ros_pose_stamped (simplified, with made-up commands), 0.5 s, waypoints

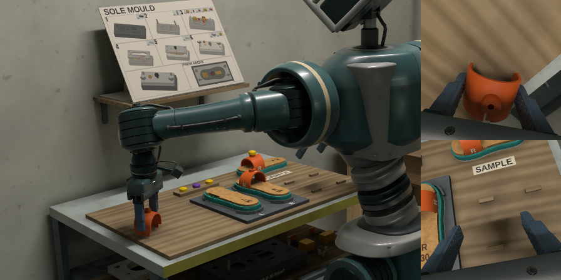R 401 -210 127, 57 0 -82, 0 -100 -1, 80. L 457 335 45, 1 0 -100, -50 87 0, 64. Base. Camera -908 1208 661, 76 -60 -25, -63 -77 -4
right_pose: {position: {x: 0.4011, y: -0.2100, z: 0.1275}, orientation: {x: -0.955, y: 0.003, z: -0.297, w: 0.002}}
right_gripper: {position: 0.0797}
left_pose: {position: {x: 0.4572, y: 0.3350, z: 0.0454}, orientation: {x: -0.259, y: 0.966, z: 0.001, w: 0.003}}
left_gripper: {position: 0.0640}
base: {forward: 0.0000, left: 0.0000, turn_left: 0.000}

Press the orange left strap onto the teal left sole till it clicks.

right_pose: {position: {x: 0.4010, y: -0.2101, z: 0.1275}, orientation: {x: -0.955, y: 0.003, z: -0.297, w: 0.002}}
left_pose: {position: {x: 0.4617, y: 0.2962, z: 0.0961}, orientation: {x: -0.422, y: 0.907, z: 0.001, w: 0.002}}
left_gripper: {position: 0.0553}
